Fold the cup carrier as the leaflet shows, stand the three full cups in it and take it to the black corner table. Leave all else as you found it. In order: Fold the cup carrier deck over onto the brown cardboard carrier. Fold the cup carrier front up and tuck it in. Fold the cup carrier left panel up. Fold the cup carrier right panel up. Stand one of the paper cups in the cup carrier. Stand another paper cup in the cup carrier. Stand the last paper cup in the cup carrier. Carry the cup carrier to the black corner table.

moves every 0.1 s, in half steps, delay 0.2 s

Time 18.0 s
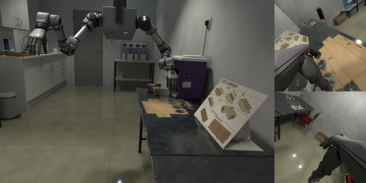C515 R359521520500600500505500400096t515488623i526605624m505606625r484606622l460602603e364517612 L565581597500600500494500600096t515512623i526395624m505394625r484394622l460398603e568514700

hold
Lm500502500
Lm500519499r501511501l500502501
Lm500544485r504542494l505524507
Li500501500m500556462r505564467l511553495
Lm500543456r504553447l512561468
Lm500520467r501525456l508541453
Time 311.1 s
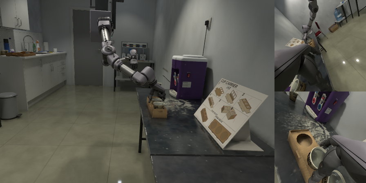C515 R536594555500600500583500556096t515487623i526606624m505606625r489540566l473538559e450520568 L488570715501599486492514599071t515512623i526395625m505456574r489460566l473463559e416550754

R500496500
R500496500
R500494500
R498492499
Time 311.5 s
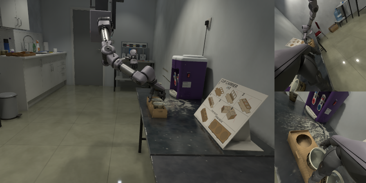C515 R536593555500600500583500556096t515487623i526606624m505606626r489540566l473538559e450519568 L488570715501599486492514599071t515512623i526395625m505456574r489460566l473463559e416550754

R498484499
R500470500
R502458501
R500450500
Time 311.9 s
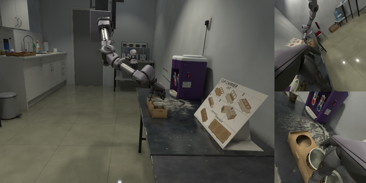C515 R536591555500600500583500556096t515487623i526606624m505606625r489540566l473538559e449518567 L488570715501599486492514599071t515512623i526395625m505456574r489460566l473463559e416550754

R500452507500498500500
R502456518500496500500
R507468540502494501500
R509484566502490501500
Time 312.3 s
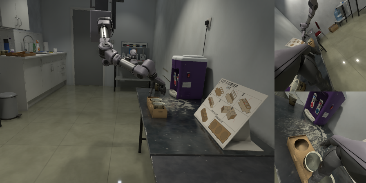C515 R536582555500600499582500557096t515487623i526606624m505606625r489540566l473538559e446513562 L488570715501599486492514599071t515512623i526395625m505456574r489460566l473463559e416550754

R513494590501484498500
R514498603501482498500
R515498608500482500500
R514500613500480500500
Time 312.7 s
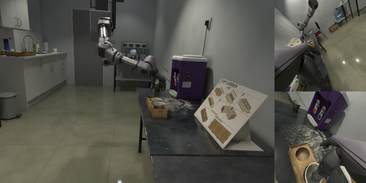C515 R538578570500600500577500564096t515487623i526606624m505606625r489540566l473538559e445515563 L488570715501599486492514599071t515512623i526395625m505456574r489460566l473463559e416550754

R516500614502480501500
R516500611502480501500
R517498612500482500500
R514500613500482500500
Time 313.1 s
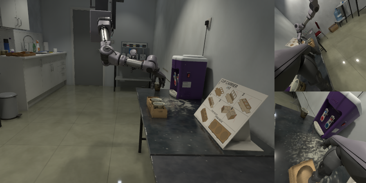C515 R541578593500600500568500573096t515487623i526606624m505606625r489540566l473538559e450524572 L488570715501599486492514599071t515512623i526395625m505456574r489460566l473463559e416550754

R514500613502480501500
R516500611502480501500
R516498614501480498500
R516500611501482498500
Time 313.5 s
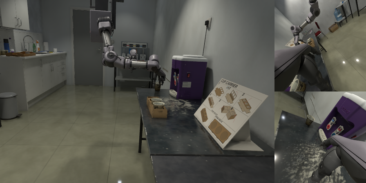C515 R544578616500600500557500582096t515487623i526606624m505606625r489540566l473538559e456533585 L488570715501599486492514599071t515512623i526395625m505456574r489460566l473463559e416550754

R514500613500482500500
R516498611500482500500
R516498614502480501500
R516500611502480501500
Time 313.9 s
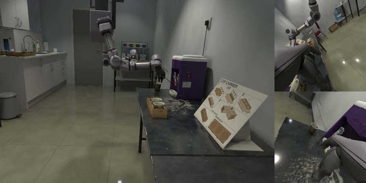C515 R547578639500600499546500589096t515487623i526606624m505606625r489540566l473538559e463540603 L488570715501599486492514599071t515512623i526395625m505456574r489460566l473463559e416550754

R516500614500480500500
R516500611500482500500
R514500610500482500500
R516498611500482500500
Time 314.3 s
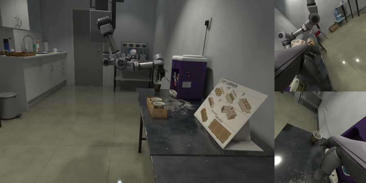C515 R550578659500600500534500594096t515487623i526606624m505606625r489540566l473538559e469541617 L488570715501599486492514599071t515512623i526395625m505456574r489460566l473463559e416550754

R516498614501480498500
R516500611501480498500
R514508603500482500500
R510518586500486500500
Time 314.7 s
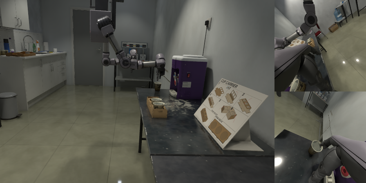C515 R553578682500600500522500598096t515487623i526606624m505606625r489540566l473538559e476539635 L488570715501599486492514599071t515512623i526395625m505456574r489460566l473463559e416550754

R507522562500490500500
R505520537
R503512517501498498500
hold
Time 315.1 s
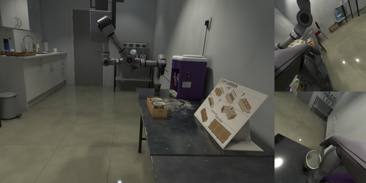C515 R555581700500600499511501599096t515487623i526606624m505606625r489540566l473538559e482533648 L488570715501599486492514599071t515512623i526395625m505456574r489460566l473463559e416550754

hold
hold
R500504500t500502501i500499501m500499500
R500512500t500505502i500495502m500495500
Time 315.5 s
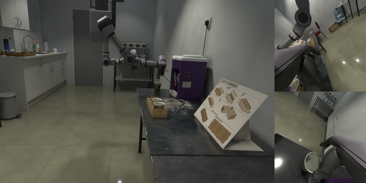C515 R556582702500600500510500600096t515487623i526606624m505606625r489540566l473538559e483532649 L488570715501599486492514599071t515512623i526395625m505456574r489460566l473463559e416550754

R500528500t500508502i499492501m500492500
R502542501t500510501i499490501m500490500
R502550501t500511500i499490500m500489500
R501548503t500510500i499490500m500489500
